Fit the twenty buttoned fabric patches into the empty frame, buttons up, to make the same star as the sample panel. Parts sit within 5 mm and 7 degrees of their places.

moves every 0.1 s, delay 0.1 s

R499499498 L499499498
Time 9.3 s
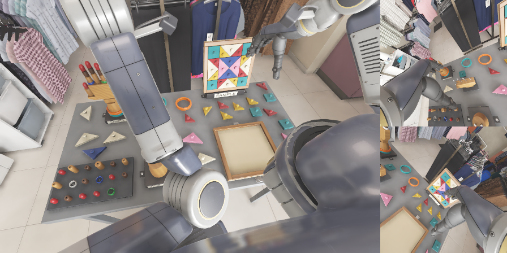C556 R553573352500600500458500591096t515488623i521606624m504606625r487607622l472604602e609571290 L462575333500600500542500409096t515512623i521394624m504394625r487393622l472396602e502578263 E475555

Rm500498500
Ri498500500m500481499r500489501l500498501
R500499499i496500500m500456485r500458494l502476507 L500500499
Ri495500500m502444462r502436467l506446496
Rm502458456r503448447l507438468
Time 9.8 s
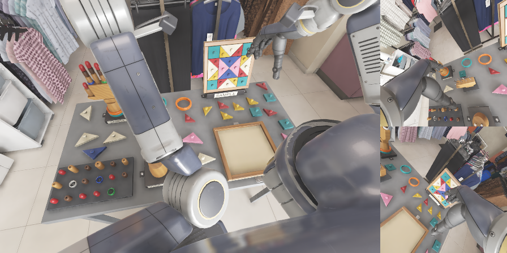C556 R553573352500600500458500591081t515488623i517606624m504562610r488564614l474578609e609571290 L462576333500600500542500409096t515512623i521394624m504394625r487393622l472396602e502578263 E475555

Ri498500500m502481468r502475456l504461454
Rl502488462
Rm500499494l500500484
Rm500500495r500501495l501500495
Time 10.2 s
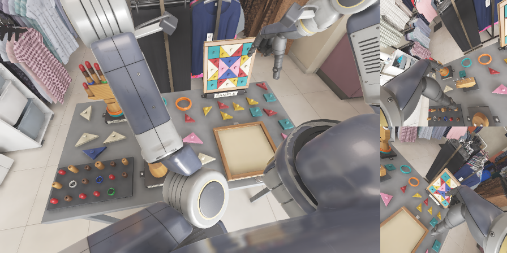C556 R553573352500600500458500591072t515488623i516605624m506543578r490539571l479539562e609571290 L462576333500600500542500409096t515512623i521394624m504394625r487393622l472396602e502578263 E475555

Lm500502500
Li498500500m500519499r500511501l500502501
Rl500501499 Li496500500m500544485r500542494l502524507
Li495500500m501556462r502564467l506554496
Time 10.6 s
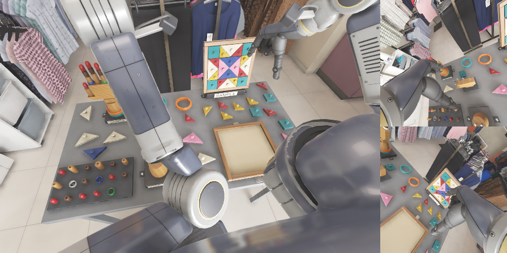C556 R553573352500600500458500591072t515488623i516605624m506543574r490540567l479539560e609571290 L462576333500600500542500409093t515512623i519394624m504415623r487409622l472402605e502578263 E475555

Lm502542456r503552448l507562468
Li498500500m502519468r502524453l504539454
Ll502512463
Lm501501494r500500493l500499483
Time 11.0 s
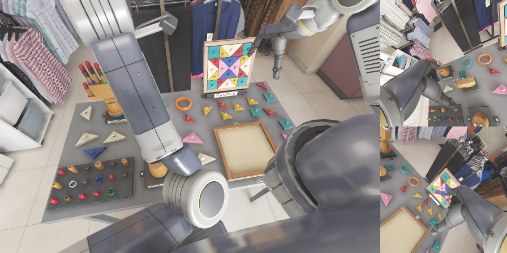C556 R553573352500600500458500591072t515488623i516605624m506543574r490540566l479539560e609571290 L462576333500600500542500409072t515512623i516395624m506457579r490460569l478462566e502578263 E475555

Rt500501500i500499500 Lt500499500i500501500m500500495r500500497
R495500499500498500500t500509501i499491501 L494498497t500491501i500509501l501500497
R487501500500495500500t500511501i500489501 L486497496500501500500t500487501i500512501
R476508501500490500500t500515501i500484501 L474500495500502500500t500485501i500515501
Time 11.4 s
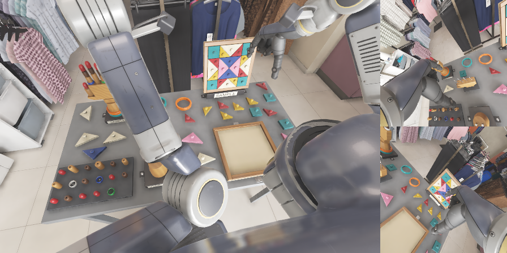C556 R550574352500600500454500589060t515495624i515597625m506543574r490540566l479539560e608572291 L459575332500600500542500409060t515504624i516403625m506457574r490460566l479461560e500577264 E475555

R466517503500486500500t500513500i500486500 L461505493500503500500t500487500i500514500
R460523504501483500500t500513500i500487500 L453509491500504500500t499487500i499513500
R459525503501482500500t500513500i500488500e486514517 L451511490501504500500t499486500i499512500e483499516
R460525503500483500500t500513500i500487500e485512517 L452511490501504500500t500487500i500512500
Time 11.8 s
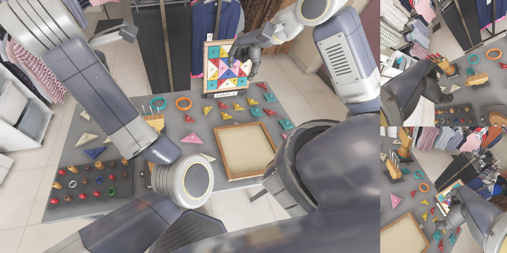C556 R534583354500600500434500575036t515511624i515581625m506543574r490540566l479539560e603577299 L441579329500600500537500407035t515488624i515420625m506457574r490460566l479461559e494577271 E475555

R460524503500483500500t500511500i500488500e484512518 L452510490500504500500t500490500i500512500
R460525503500482500500t500509500i500495500 L452510490500504500500t500491500i500505500
R460525503500482501500t500508500i500496500 L452510491500504500500t500493500i500505500
R460524504501483501500t500502499i500495499 L452511491500504500500t501498500i500503500
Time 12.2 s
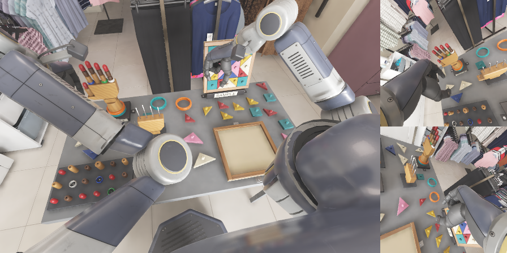C556 R517594356500600499416501554019t515523624i515571625m506543574r490540566l479539560e595582308 L419583326500600500531500405018t515476624i515429625m506457574r490460566l479461559e482576279 E475555

R460524504501483500500t501515496i502480495m500500498r500500497l500500498 L452512490500503500500i500502500
R460525503500483500500t500503499i500497499m500501500r500500499l501500500 L461511492501503500500t501490498i501511498m500500499r500499499l500500499e473498512
R460525503500483500500t501517496i502487496m500500498r500500498l500500499 L475511494t500499500i500501500m500500501r500499500l500500501e484499506
R460524503501483501500t499494502i498509503m500500502r500500501l500500501 L487507496500501500500t500490498i501510498m500500499r500500499l500500499
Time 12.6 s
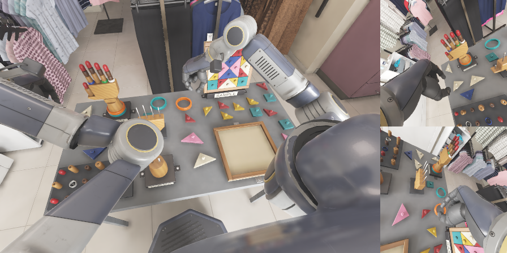C556 R499606358501600499405501531005t516533622i516560623m506544573r490540565l479539559e584586316 L403589323501600500527500404009t516470624i516437625m506457574r490460565l479461559e471576285 E475555

R460524503501482501500m500500501r500500501 Lt499503501i499496501m500500501r500500501l500500501
R460525503500482500500i498510503e468503517
R460525504500483500500t500496501e466501517 Lt500505501
R460524504501483501500e463501515
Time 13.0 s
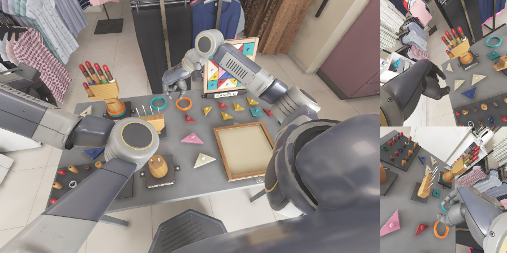C556 R481617361501600499400501504014t515527624i515567625m506544574r490540566l478539559e569588323 L402590323500600500526500403013t515473624i515434625m506457574r490460566l479461560e470576285 E475555

R460524503501483501500e460501513
R460525503501483500500e456499512
R460525503501483500500
R462526504500482501500
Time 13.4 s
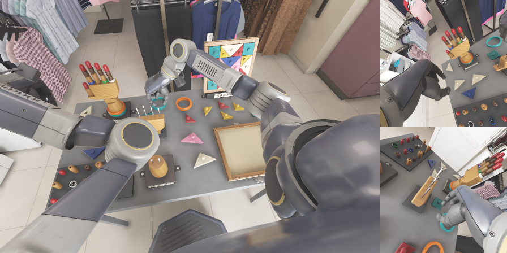C556 R463629363500600500403500477014t515526624i515567626m506544574r490540566l478539559e550588329 L402590323500600500526500403014t515473624i515433625m506457575r490460566l479461560e470576285 E475555

R465529504500482501500
R474528502501485500500
R485523500501490500500
R494514500501494501500
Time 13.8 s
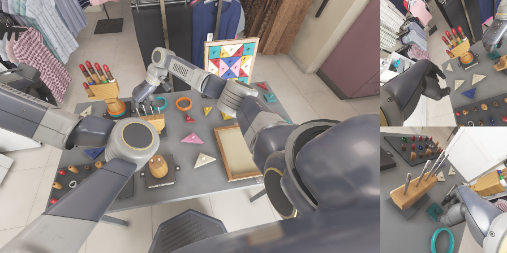C556 R452641364500600499410500456014t515526624i515567626m506544574r490540566l478539559e531587329 L402590322501600500526500403014t515473624i515433625m506457575r490460566l479461560e470576285 E475555

hold
R501500499
L500500499
hold
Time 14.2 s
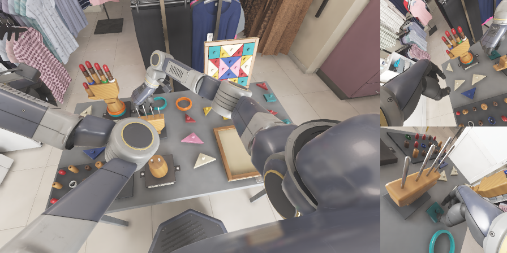C556 R451643364499600500411499454014t515526624i515567626m506544574r490540566l478539559e530587328 L402590323501600500526500403014t515473624i515433625m506457575r490460566l479461560e470576285 E475555

hold
hold
L500499498
R500498498
L500499498
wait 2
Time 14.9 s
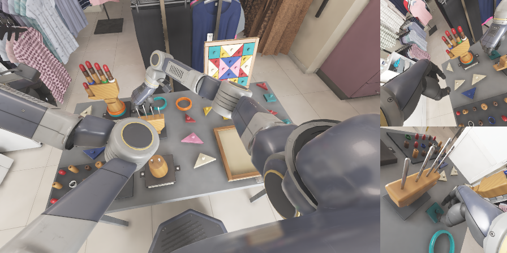C556 R451642364499600500411500454014t515526624i515567626m506544574r490540566l478539559e530587328 L402590322501600500526500403014t515473624i515433625m506457575r490460566l479461560e470576285 E475555

R500505499
R500511498
R500513498
R500511499t500504500i500495500
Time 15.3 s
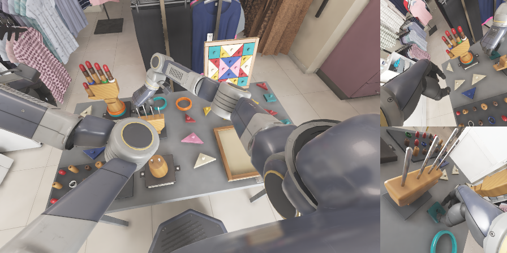C556 R451646364500600500411500454014t515526624i515567626m506544574r490540566l478539559e529588328 L402590322501600500526500403014t515473624i515433625m506457575r490460566l479461560e470576285 E475555

R500506499t500505500
Rt500505500i500494500
Rt500504500i501494500
Rt500504500i501494500
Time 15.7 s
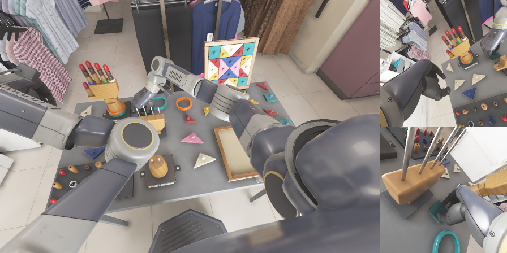C556 R451648364499600500411499454007t515531624i515561626m506544574r490540566l478539559e528589327 L402590322501600500526500403014t515473624i515433625m506457575r490460566l479461560e470576285 E475555

Rt500499500i501494500
R500500498i501494500
Rt500504499i500496499
Rt501510497i501493497m500500498r500500498l501500499
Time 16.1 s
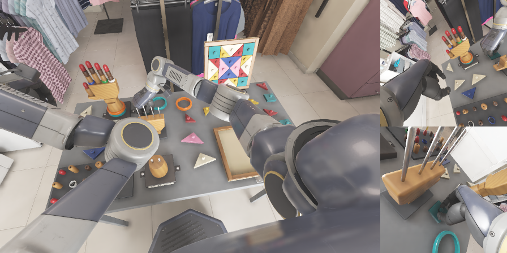C556 R451648364499600500411499454005t515530625i516556626m506544574r490540566l478539559e528589327 L402590322501600500526500403014t515473624i515433625m506457575r490460566l479461560e470576285 E475555

R501499499t502515496i502490496m500500497r500500497l501500497
R501491499i502490496m500500497
R501481499i502489496m500500497r500500497l501500497
R502471499500502500500t501512497m500500497r500500497l501501498e509489507
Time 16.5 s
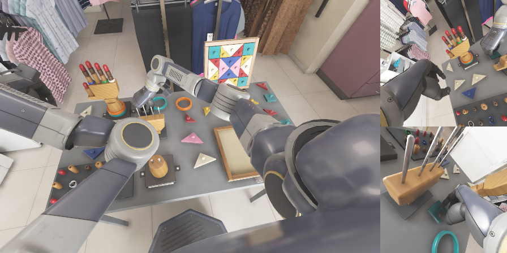C556 R451644364499600500411500454003t515533624i516557626m506544571r490540563l479539556e529588328 L402590322501600500526500403014t515473624i515433625m506457575r490460566l479461560e470576285 E475555

R507468500500505500500m500500497l501501498e516490507
R522475503500511500500m500500497r500500497l500500498e532499504
R537485505500517500500e547508499
R547494507500521500500m500500497r500501497l500500498e553513493
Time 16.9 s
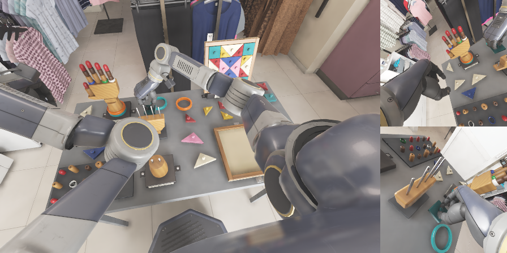C556 R460634366500600500405500469003t515533624i517557626m506544567r490540559l479540554e544587329 L402590322501600500526500403014t515473624i515433625m506457575r490460566l479461560e470576285 E475555

R550498507500522500500e551513488
R549499506500522500500m500500497r500501498l500501498e547512484
R549499505499522500500e543512481
R549499501499522500500e542512477
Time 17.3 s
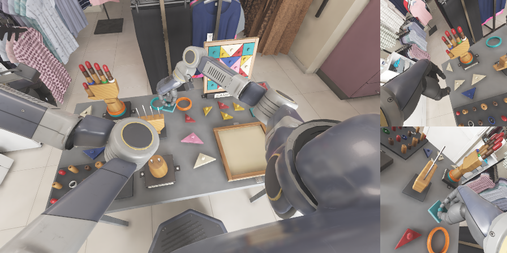C556 R482633369499600500400499503003t515533624i517557626m506544564r490541557l478541552e566593322 L402590322501600500526500403014t515473624i515433625m506457575r490460566l479461560e470576285 E475555

R549500496500521499500m500501498r500501499l500501499
R549500490500521499500
R548499484500522500500
R545499479500522500500r499502499
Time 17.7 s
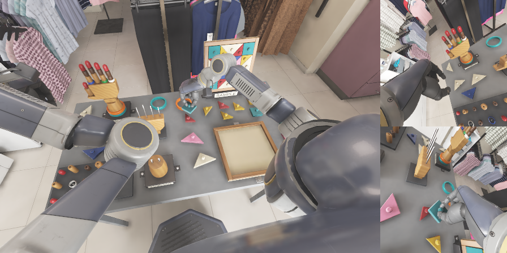C556 R504633365499600500407499536003t515533624i517557626m506545562r490542556l478542551e584600306 L402589322501600500526500403014t515473624i515433625m506457575r490460566l479461560e470575285 E475555

R542499474500521499500e526513456
R540500470499521499500e522513452
R538500467499522499500e515516448
R537500465499522499500e509517444
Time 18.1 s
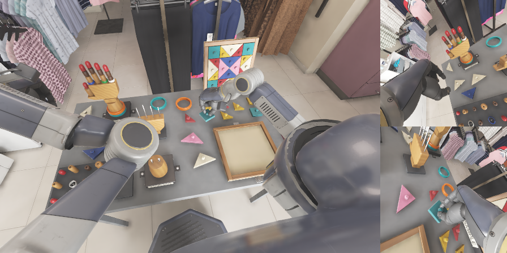C556 R522634353500600500424499565003t515533624i517557626m506545562r490543556l478542551e593607284 L402590322501600500526500403014t515473624i515433625m506457575r490460566l479461560e469576285 E475555

R535501466500521499500e504514445
R525502476500515499500e500510460
R513503487499508500500e500503479
R507504494500505499500e523475496
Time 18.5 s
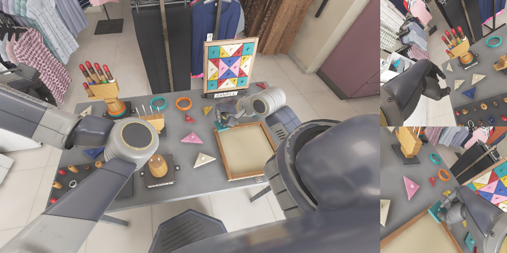C556 R533634343499600501441499581003t515533624i517557626m506545562r490543556l478542551e594612265 L402589323500600500526500403014t515473624i515433625m506457575r490460566l479461560e469576286 E475555

R507505494500505499500e548440506
R509505490499505500500e544435507
R509505489499505500500e527451502
R507508492500505500500e513472499
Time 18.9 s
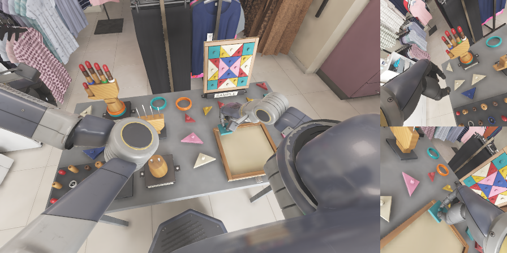C556 R536637339500600500447500585003t515533624i517557626m506545562r490543556l478542551e610588266 L402589323500600500526500403014t515473624i515433625m506457575r490460566l479461560e469576285 E475555

R503514495500503500500e504490499
R500513498e501499500
R500506499e500500501
Re500500501
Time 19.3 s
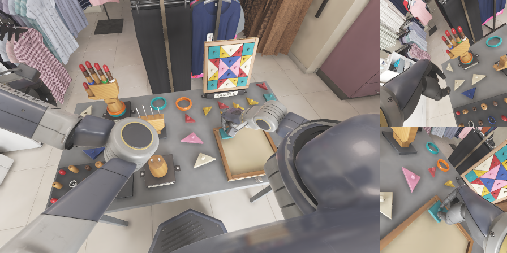C556 R537642339500600500450500586003t515533624i517557626m506545562r490543556l478542551e611586266 L402590323500600500526500403014t515473624i515433625m506457575r490460566l479461560e469576285 E475555

hold
hold
hold
R499500500500501500500e501498504
R499501500t502512497e502494506
